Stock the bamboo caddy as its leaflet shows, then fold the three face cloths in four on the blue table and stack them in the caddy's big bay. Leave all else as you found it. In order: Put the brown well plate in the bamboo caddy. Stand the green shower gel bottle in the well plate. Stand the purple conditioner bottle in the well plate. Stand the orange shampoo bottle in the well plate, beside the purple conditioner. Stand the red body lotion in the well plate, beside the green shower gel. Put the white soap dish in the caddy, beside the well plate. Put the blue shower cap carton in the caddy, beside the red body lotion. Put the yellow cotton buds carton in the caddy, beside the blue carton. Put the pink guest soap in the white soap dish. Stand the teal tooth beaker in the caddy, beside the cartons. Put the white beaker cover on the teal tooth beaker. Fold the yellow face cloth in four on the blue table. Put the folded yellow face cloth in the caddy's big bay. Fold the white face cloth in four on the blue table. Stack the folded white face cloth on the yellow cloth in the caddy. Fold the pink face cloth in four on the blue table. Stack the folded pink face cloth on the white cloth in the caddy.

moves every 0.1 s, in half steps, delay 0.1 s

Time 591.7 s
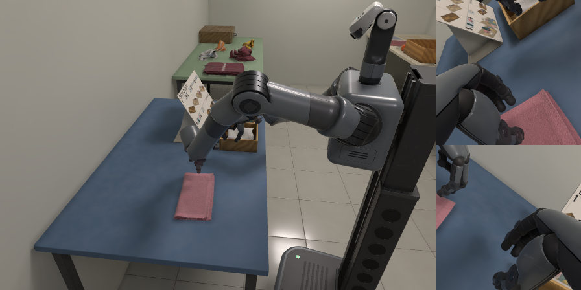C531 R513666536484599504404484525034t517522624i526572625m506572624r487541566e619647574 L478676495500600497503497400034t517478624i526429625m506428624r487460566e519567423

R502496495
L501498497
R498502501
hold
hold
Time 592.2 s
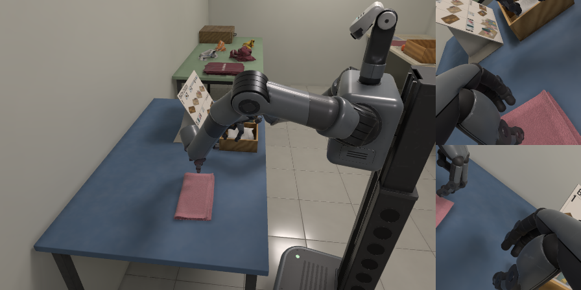C531 R513665535484599504404483525034t517522624i526572625m506572624r487541566e618647573 L478675494500600497503497400034t517478624i526429625m506428624r487460566e519567422

hold
L501512511498502501500
L498526525496506500500e490532522
L498540534496508500500e487546530
L498546534494508501500e489550534
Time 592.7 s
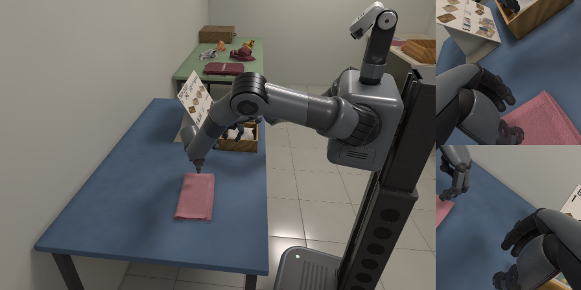C531 R513665535484599504405483525034t517522624i526572625m506572624r487541566e618647573 L478678497499600495501495400034t517478624i526429625m506428624r487460566e518570425

L503546530494508501500e492550526
L504540523496506500500e494546520
L502532514498504501500e496536515
L501524511498504501500e499526507
L500514504e499516503
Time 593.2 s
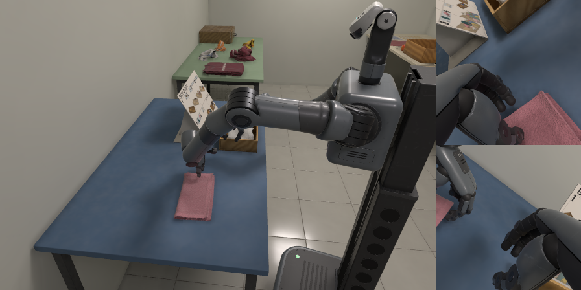C531 R513665535484599504405483525034t517522624i526572625m506572624r487541566e618647573 L478689504499600491494491401034t517478624i526429625m506428624r487460566e516582432

Le500504500
hold
hold
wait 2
L499500498
hold
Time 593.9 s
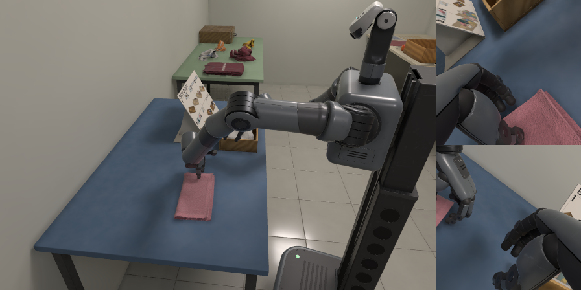C531 R513665536484599504405484525034t517522624i526572625m506572624r487541566e618647573 L478691504499600490493490401034t517478624i526429625m506428624r487460566e516584432

hold
hold
L500506500
L501512502
L501512502
L500510500e498514496
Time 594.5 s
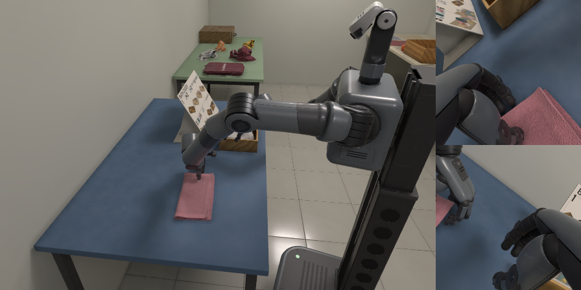C531 R513665535484599504405483525034t517522624i526572625m506572624r487541566e618647573 L478693504499600490493490401034t517479624i526429625m506428624r487460566e516586432

Le498514495
Lt500499500
Li500499500
Lt500498500
L501506497498500501500t500496500i500502500m500502500
L499506494494500501500t500494500i500504500m500505500
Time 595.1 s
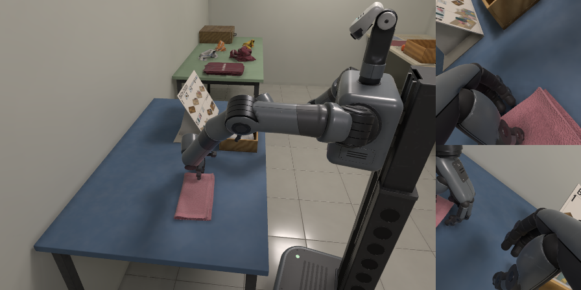C531 R513665535484599504405483525034t517522624i526572625m506572624r487541566e618647573 L478693504499600490493490401034t517479624i526429624m506428624r487460566e515587432

L499508489491500500500
L499508489489500501500t500495500i500504500m500505500e501498508
L499506487489500501500t500495499i500503500m500505500e500502504
L499508487492500502500t500496500i500503501m500505500
L499508489494500501500t500496500i500503500m500505500
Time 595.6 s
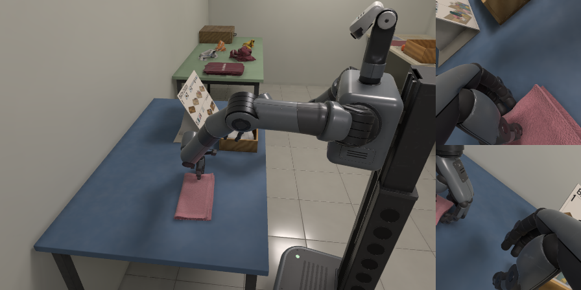C531 R513665536484599504405483525034t517522624i526572625m506572624r487541566e618647573 L478693502498599483494483402020t517471623i525434624m506436624r487460566e516585434

L501506488i500503500m500505500
R497500499 Lt500496500i500505500m500505500e498508490
Lt500496500m500505500
Lt500495500i500504500m500505500
R500500500 L500506496t500495500i500505500m500506500
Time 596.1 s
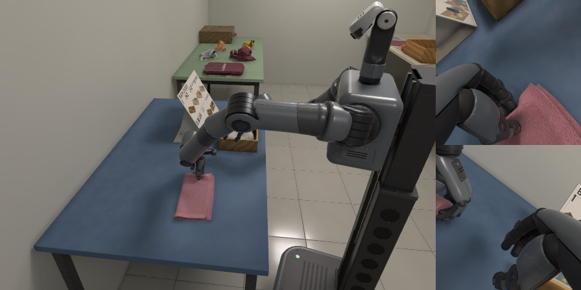C531 R513665535484599504405483525034t517522624i526572625m506572624r487541566e618647573 L478693501498598481494481402011t517468624i525439624m506442625r487460566e516586433

R501500502 L501506497m500506500
Lt500499499i499506500m500507499
Li499507500m500508499
Li499507499m500503498
Li499508498
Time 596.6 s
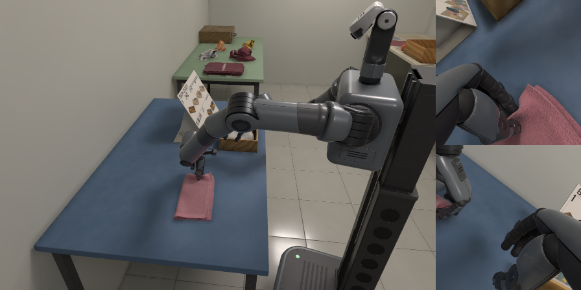C531 R513665535484599504405483525034t517522624i526572625m506572624r487541566e618647573 L478693501498598481494481402007t516470624i524445626m506448626r487460566e516586433

Lt501490498i500505498m500505497
Lt502480494i499509496m500511495r500500498
L501504497t504471489i499514494m500515493r500500497
L500496496502500499500t504469488i499515494m500516492
L499484494504500500500r500500497
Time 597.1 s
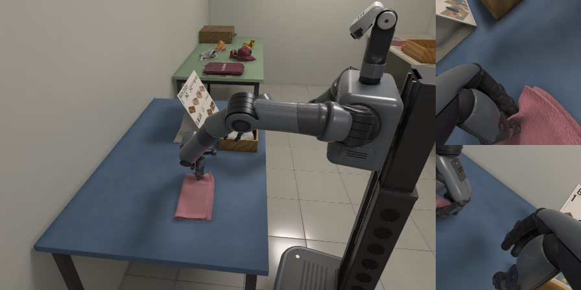C531 R513665535484599504405483525034t517522624i526572625m506572624r487541566e618647573 L478693501498598481494481402004t516468624i524447625m506449625r487460565e516586433

L499474489509500500500i499515493r500500497e497492460
L499470487513500499500t504470488m500516491
L500470485514500498500r500500497
L500472487514500498500t504470488i499516494
L499484492r500499497
